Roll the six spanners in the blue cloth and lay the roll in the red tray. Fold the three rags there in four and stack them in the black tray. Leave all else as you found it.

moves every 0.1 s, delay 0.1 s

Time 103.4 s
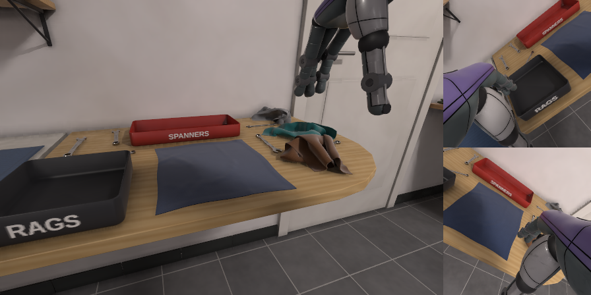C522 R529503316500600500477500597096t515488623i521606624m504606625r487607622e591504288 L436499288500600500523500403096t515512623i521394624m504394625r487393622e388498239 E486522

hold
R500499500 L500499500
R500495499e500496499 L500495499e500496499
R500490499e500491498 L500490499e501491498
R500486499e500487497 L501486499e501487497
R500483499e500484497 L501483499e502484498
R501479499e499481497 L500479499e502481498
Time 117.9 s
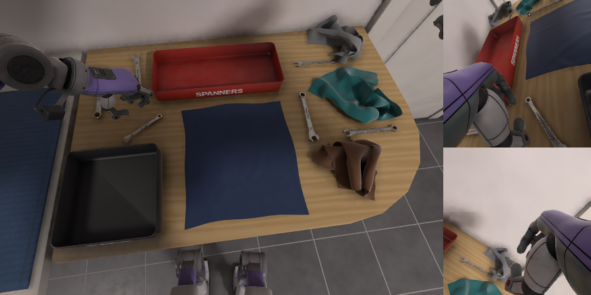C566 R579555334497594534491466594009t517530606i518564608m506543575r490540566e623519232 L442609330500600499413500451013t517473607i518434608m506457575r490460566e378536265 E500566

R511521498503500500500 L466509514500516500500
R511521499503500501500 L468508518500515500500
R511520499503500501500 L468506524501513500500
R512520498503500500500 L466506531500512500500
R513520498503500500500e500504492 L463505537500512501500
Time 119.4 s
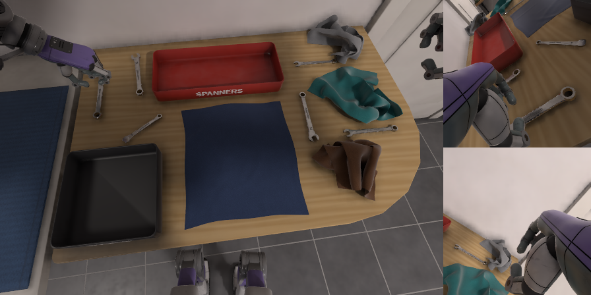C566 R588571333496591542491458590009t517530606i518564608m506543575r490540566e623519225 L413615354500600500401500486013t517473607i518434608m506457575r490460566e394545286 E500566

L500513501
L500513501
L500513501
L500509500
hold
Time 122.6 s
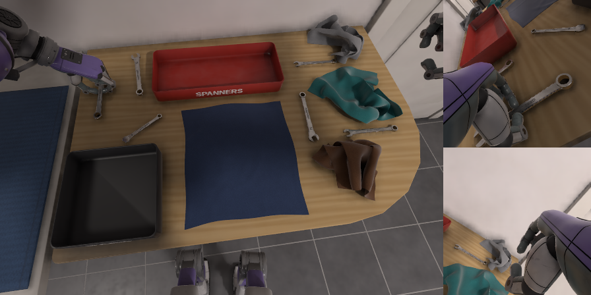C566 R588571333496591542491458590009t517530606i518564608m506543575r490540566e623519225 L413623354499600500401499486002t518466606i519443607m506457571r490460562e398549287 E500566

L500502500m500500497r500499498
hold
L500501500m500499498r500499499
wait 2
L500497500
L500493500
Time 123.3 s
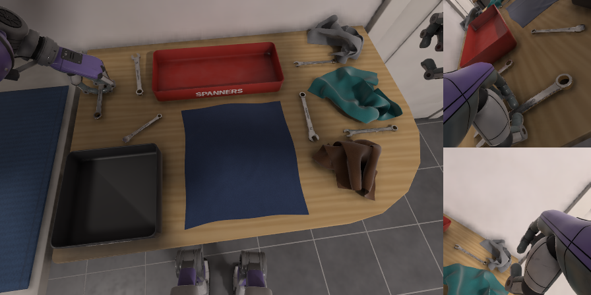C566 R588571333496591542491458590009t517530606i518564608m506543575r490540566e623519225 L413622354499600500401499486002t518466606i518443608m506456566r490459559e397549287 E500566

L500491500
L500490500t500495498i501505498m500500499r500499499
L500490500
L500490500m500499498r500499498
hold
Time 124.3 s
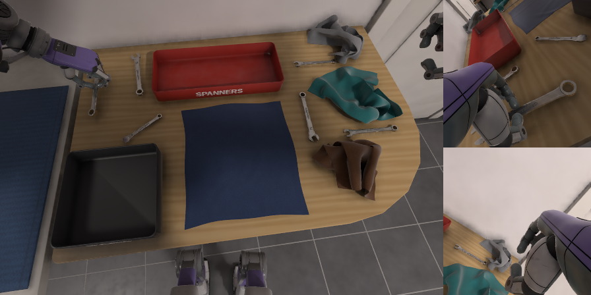C566 R588571333496591542491458590009t517530606i518564608m506543575r490540566e623519225 L413617354499600500401499486002t517466607i519444608m506455563r490457556e395546285 E500566

L508491487501497500500
L513485479501495500500
L518482474500493499500
L522483474500491499500
L526486476500489499500
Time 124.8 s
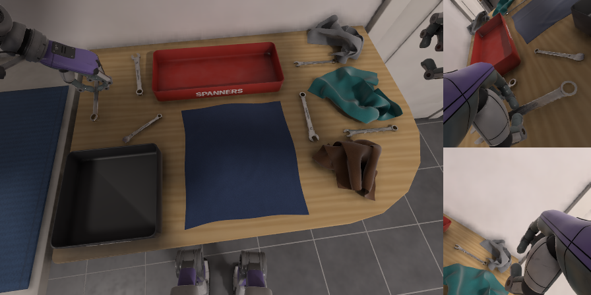C566 R588571333496591542491458590009t517530606i518564608m506543575r490540566e623519225 L419610345499600501403499477002t517466607i519444607m506455563r490457556e383541272 E500566

L529488479499487499500
L532490481499486499500e490487485
L536491482500485499500
L537491484500485499500t502494497m500500499
L538493484500484500500
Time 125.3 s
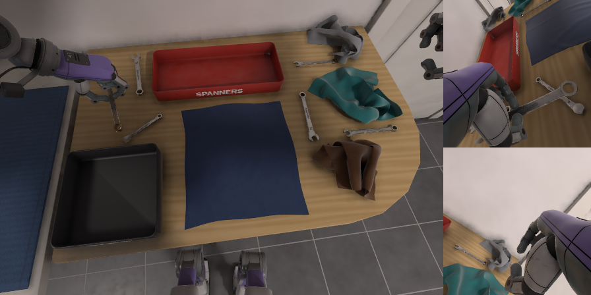C566 R588571333496591542491458590009t517530606i518564608m506543575r490540566e623519225 L436605334499600501411500454002t517466607i519444607m506455563r490457556e378536264 E500566

L538495485500484499500
L537498485500484499500
L536500485499484499500
L535500486500484500500
L535500486500483500500
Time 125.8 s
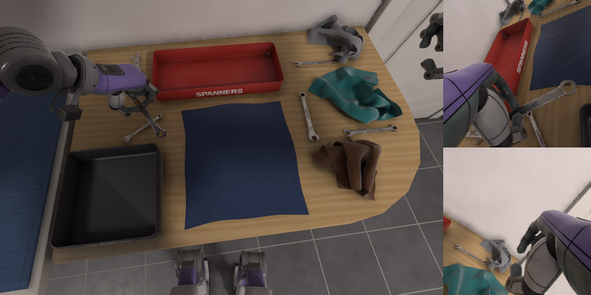C566 R588571333496591542491458590009t517530606i518564608m506543575r490540566e623519225 L455603326500600500428500431002t518466607i519444607m506455562r490457556e380539267 E500566

L534501487500483500500
L535501487500483500500
L534501487500483500500e523524523
L534501488501484500500e527525524
L532502488501484500500e531526523
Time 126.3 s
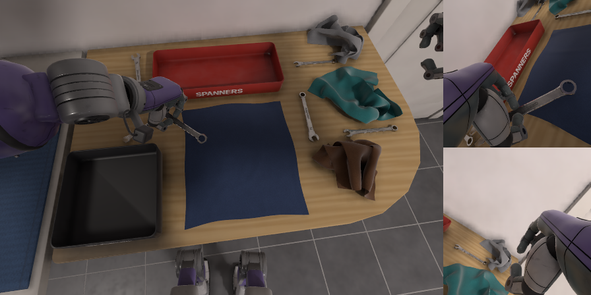C566 R588571333496591542491458590009t517530606i518564608m506543575r490540566e623519225 L473604319499600500452500412002t518466607i519444607m506455562r490457556e390551277 E500566

L532502487500484500500
L531502487500484500500
L531503486500484500500
L531506486500484500500
L530508486500484500500
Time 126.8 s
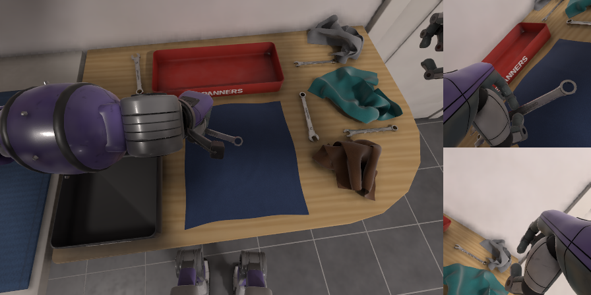C566 R588571333496591542491458590009t517530606i518564608m506543575r490540566e623519225 L491605312500600500482500402002t518466607i519444607m506455562r490457556e411567287 E500566

L529510486500484500500e549524507
L527512486500484501500e546521503
L524515487500484501500e542520497
L521517488500485500500e537519493
L514518491500488500500e525515492
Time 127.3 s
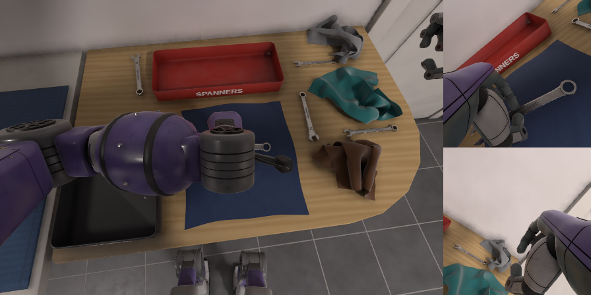C566 R588571333496591542491458590009t517530606i518564608m506543575r490540566e623519225 L505612305500600500512500401002t518466607i519444607m506455562r490457556e434578287 E500566

L509518494500492500500
L504512497t501493496i500502500
hold
L500500500500500500500
hold
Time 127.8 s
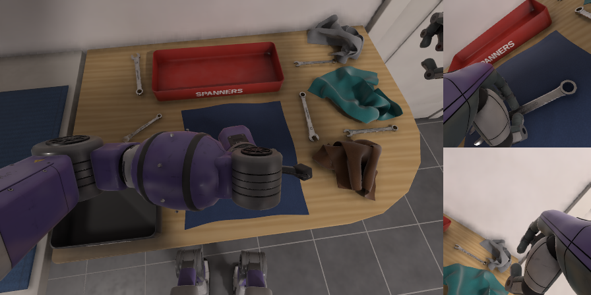C566 R588571333496591542491458590009t517530606i518564608m506543575r490540566e623519225 L507617303500600500519500402002t518466607i519444608m506455562r490457556e438581284 E500566

L500500500
L500502500
L499504500
L499505500
L500505500
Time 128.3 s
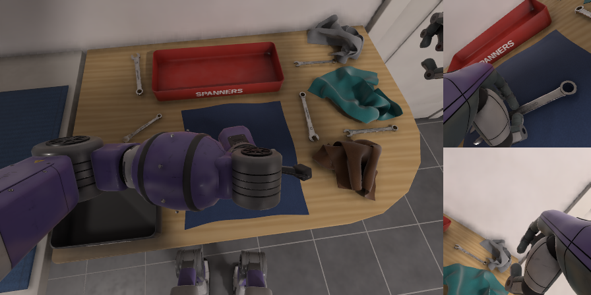C566 R588571333496591542491458590009t517530606i518564608m506543575r490540566e623519225 L507619303500600500519500402002t517466607i518443608m506455562r490457556e438581284 E500566

L500505500
L500505500
L500505500
L500504500
hold
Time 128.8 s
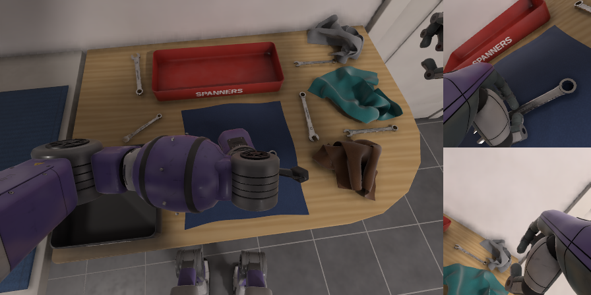C566 R588571333496591542491458590009t517530606i518564608m506543575r490540566e623519225 L507621303500600500519500402002t517466607i518443609m506455562r490457556e437582283 E500566

L500501500t501495497i501504498
hold
hold
Lt501496498
Lt500499499i500501499
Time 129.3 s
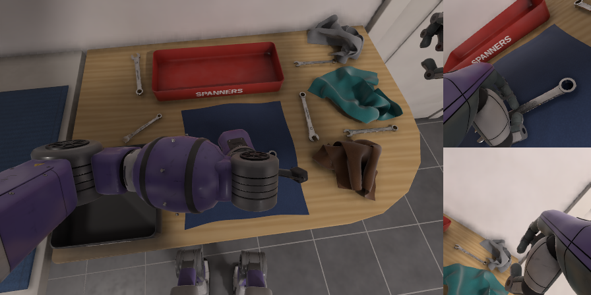C566 R588571333496591542491458590009t517530606i518564608m506543575r490540566e623519225 L507622303500600500519500402002t518466606i519443609m506455562r490457556e437582283 E500566

Lt500501500i500499500
Lt500501500i500499500
Lt500502500i500498500
Lt500503500i499497500
Lt500506501i499493500m500501504r500501503
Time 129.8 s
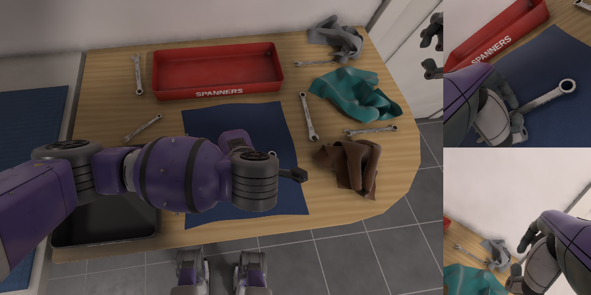C566 R588571333496591542491458590009t517530606i518564608m506543575r490540566e623519225 L507622303500600500519500402006t517468606i518440609m506455562r490457556e437582283 E500566

Lt500504500i499494499m500501506r500502506
Lm500500506r500503507
Lm500500506r500501505
Lm500500505r500501503
Lm500501504r500500502
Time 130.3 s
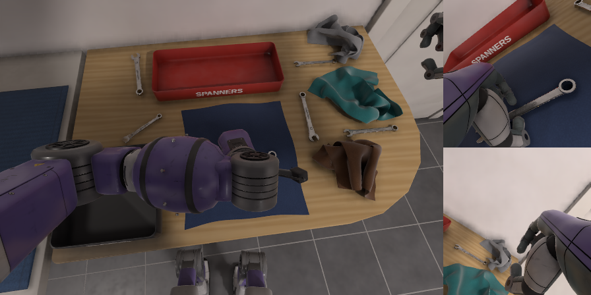C566 R588571333496591542491458590009t517530606i518564608m506543575r490540566e623519225 L507622303500600500519500402012t517472606i517434608m506456572r490459564e437582283 E500566

hold
Lr500500501
hold
L500499500
L500489500500501500500t500497499i500503499r500500499
L499478500500503500500t500499500i500501500r499500500
L495474503500508500500t500498500i500502499r500500499e491487512
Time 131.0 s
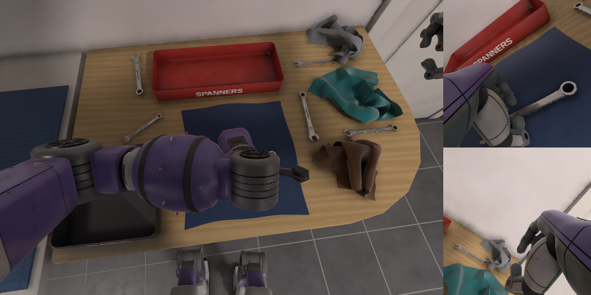C566 R588571333496591542491458590009t517530606i518564608m506543575r490540566e623519225 L507617303500600500517500401009t518471606i518435607m506457574r490460565e437581284 E500566

L489476507500513500500t500500501i500500501r500500501
L479480514500517500500
L469483520499518500500
R500500500 L463487524499519500500
L460490525500519500500e439464493
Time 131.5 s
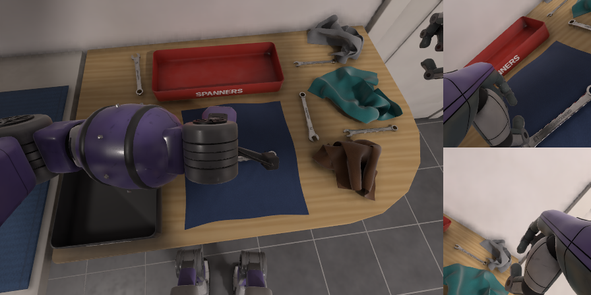C566 R588571333496591542491458590009t517530606i518564608m506543575r490540566e623519225 L493607312500600500484500401009t517470607i518435608m506457574r490460566e416569288 E500566

L462495522500519500500i500500499
L464497519500519500500
L465499517500519500500
L466499516500518499500
L464499516500519499500
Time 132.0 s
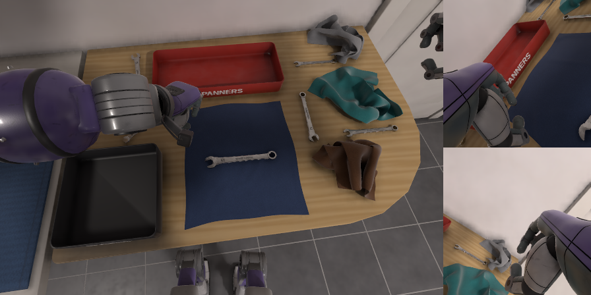C566 R588571333496591542491458590009t517530606i518564608m506543575r490540566e623519225 L474605322499600500451500413009t517470607i518435608m506457574r490460566e392552279 E500566

L463499515500519500500
L464500515500519500500
L464500516499519500500
L466500517499518500500
L466500519500519500500e493482496
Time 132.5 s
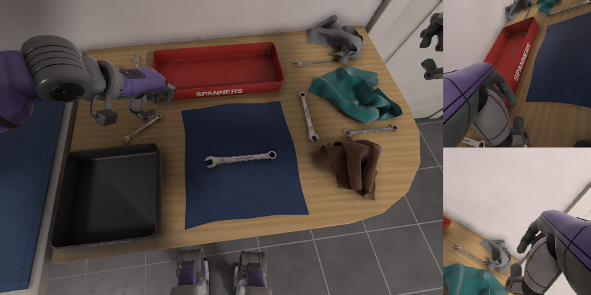C566 R588571333496591542491458590009t517530606i518564608m506543575r490540566e623519225 L457605330499600500427499432009t517470607i518435608m506457574r490460566e381540270 E500566

L467500522500519500500
L467500526500519500500
L468504531500518499500
L468508536500517500500
L471512540500517500500
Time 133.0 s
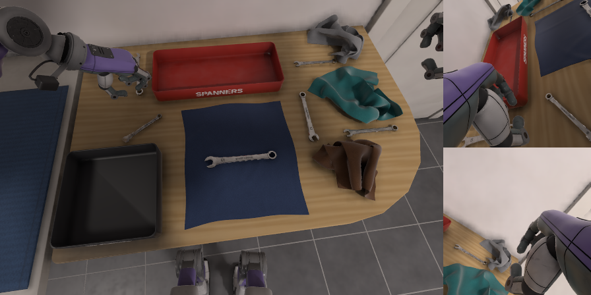C566 R588571333496591542491458590009t517530606i518564608m506543575r490540566e623519225 L440606345500600500409500458009t517470607i518435608m506457574r490460566e384538275 E500566

L477514544500516500500
L487515546500512500500
L497515544501508501500
L503513536501505501500
L505510527501503502500
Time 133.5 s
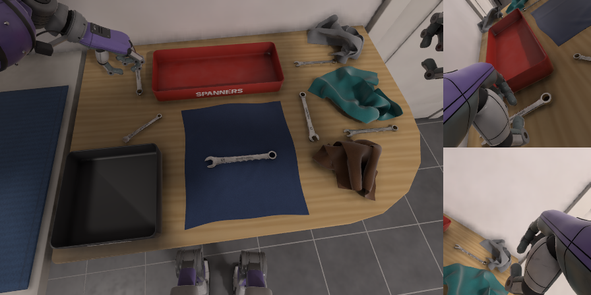C566 R588571333496591542491458590009t517530606i518564608m506543575r490540566e623519225 L434614366501600500403501478010t517470607i518435608m506457574r490460566e405547294 E500566

L503506515
hold
L499500501500500501500
hold
hold
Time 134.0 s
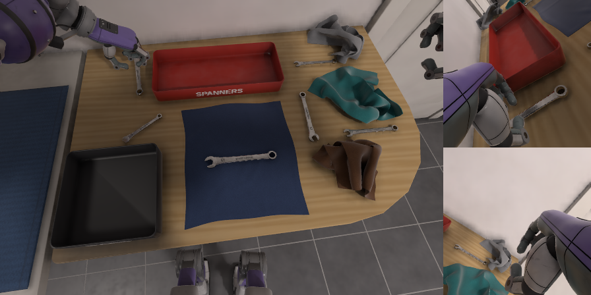C566 R588571333496591542491458590009t517530606i518564608m506543575r490540566e623519225 L435615370500600500402500479010t517470607i518435608m506457574r490460566e412547299 E500566

L500501500
L501503500
L502505500
L502505500
L502505500
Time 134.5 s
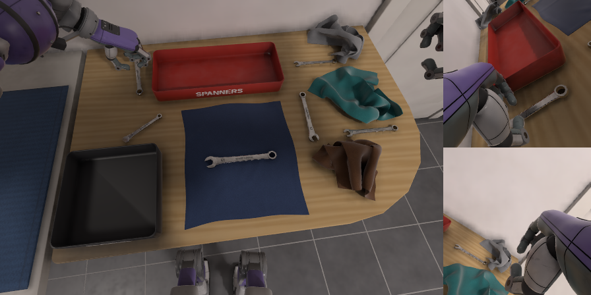C566 R588571333496591542491458590009t517530606i518564608m506543575r490540566e623519225 L436617370500600500402500479010t517470607i518435608m506457574r490460566e413548299 E500566

L502506500
L502506500
L501506500
L501508500500500500500
L501497501
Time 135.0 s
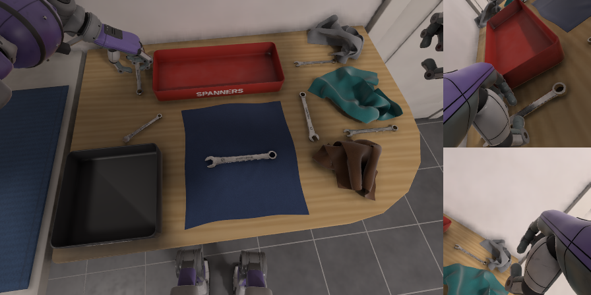C566 R588571333496591542491458590009t517530606i518564608m506543575r490540566e623519225 L436620370500600500402500479009t517470607i518436607m506457574r490460566e415549300 E500566

hold
hold
hold
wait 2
L500502500
L500504500
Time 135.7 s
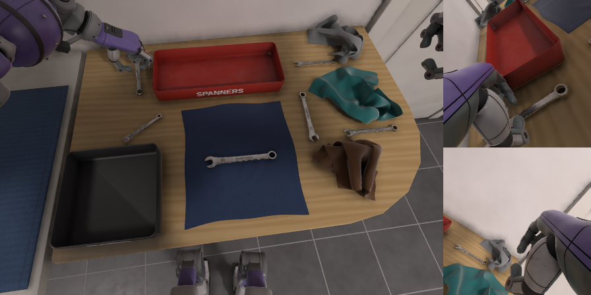C566 R588571333496591542491458590009t517530606i518564608m506543575r490540566e623519225 L436618371500600500402500479009t517470607i518435608m506457574r490460566e414549299 E500566

L500505500
L500506500
L500506500
L500506500
L499505500
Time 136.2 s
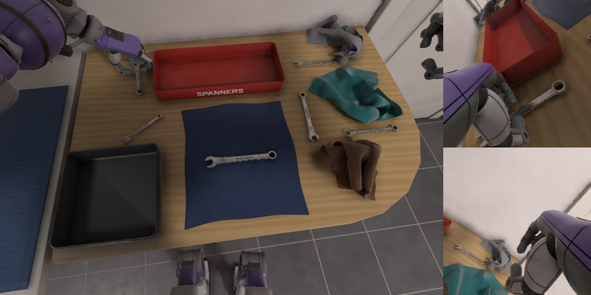C566 R588571333496591542491458590009t517530606i518564608m506543575r490540566e623519225 L436621370500600500402500479009t517470607i518435608m506457574r490460566e416550300 E500566

hold
hold
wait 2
L500501500
hold
L501502500
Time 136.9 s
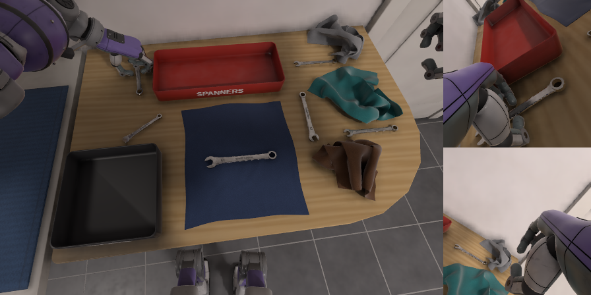C566 R588571333496591542491458590009t517530606i518564608m506543575r490540566e623519225 L436622370500600500402500479009t517470607i518435608m506457574r490460566e417550300 E500566

hold
L500502500
hold
hold
Lt500497500i500502501
Lt500495500i500504501
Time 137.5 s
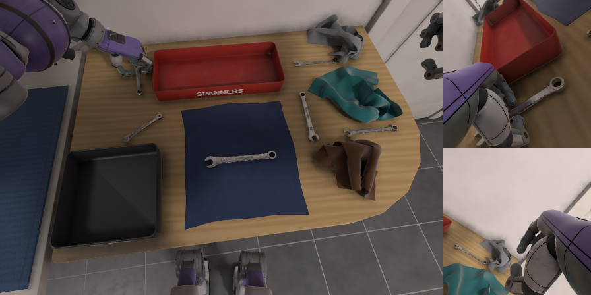C566 R588571333496591542491458590009t517530606i518564608m506543575r490540566e623519225 L436623371500600500402500479009t518470606i518435607m506457574r490460566e418550301 E500566

Li500504501
Li501505500
L499502499i501505500
Lt500499500i501505500
Lt500502500i499500500
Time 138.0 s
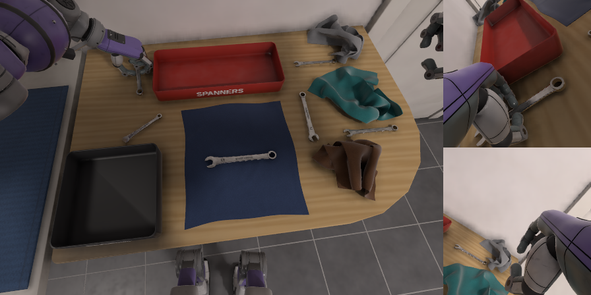C566 R588571333496591542491458590009t517530606i518564608m506543575r490540566e623519225 L436622371500600500402500479002t518466607i519441608m506457574r490460566e418550300 E500566

Lt500499498i500501499m500500499r500500498
Lt500498498i500502499m500500497r500500497
L499501500t501497499i501504499r500500497
Lm500500497r500500497
Lm500500497r500500497
L499502499t500497499i500504499m500500497r500500497
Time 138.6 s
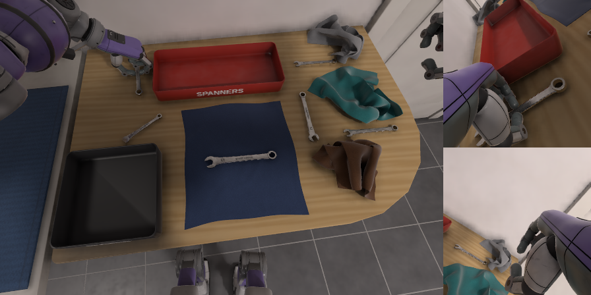C566 R588571333496591542491458590009t517530606i518564608m506543575r490540566e623519225 L436622371500600500402500479001t518466606i519443607m506457569r490460562e418550301 E500566

Lm500500497
Lm500499498r500499498
hold
hold
L500497500
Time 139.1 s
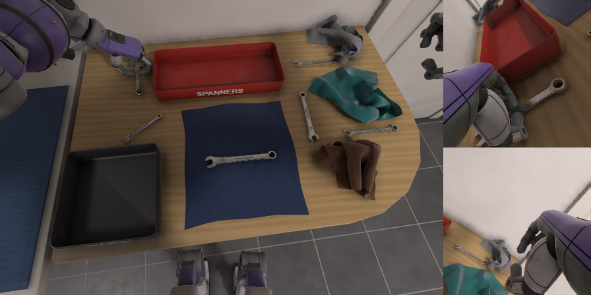C566 R588571333496591542491458590009t517530606i518564608m506543575r490540566e623519225 L436622370500600500402500479001t518466606i518443608m506456566r490459559e418550300 E500566

L499494500
L499491500
L500490499
L500490500t500496499i501505498m500500499
L500491500
